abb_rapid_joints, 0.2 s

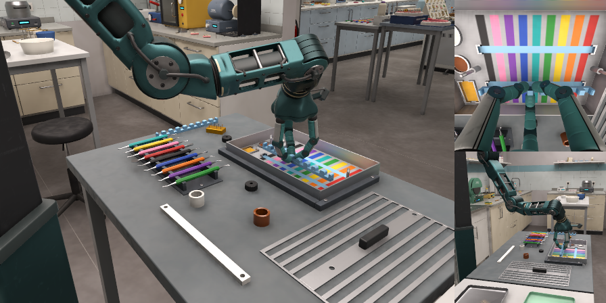R joints 63 29 69 40 -88 100, 364 -395 42, 3 -3 -100, -95 -31 -2, 9, tips 0 -12 153, 10 6 152, -13 8 153. Torso joints 819. Base. Camera -418 -412 402, 89 19 -42, 20 -98 -2
MoveAbsJ [63.0,28.9,68.6,40.5,-88.2,100.1], vmax, fine, tool0;
g_MoveTo 9.4;
Set_thumb [0.0,-11.6,152.8];
Set_index [10.5,6.0,152.0];
Set_middle [-13.3,7.7,152.9];
Set_torso [818.7];
Set_base [0.0,0.0,0.0];

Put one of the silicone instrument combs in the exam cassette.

MoveAbsJ [65.1,20.5,78.4,44.9,-82.9,92.3], vmax, fine, tool0;
g_MoveTo 0.0;
Set_thumb [0.0,-7.6,151.2];
Set_index [6.5,6.0,150.7];
Set_middle [-6.1,3.1,149.1];
Set_base [0.1,0.0,0.0];
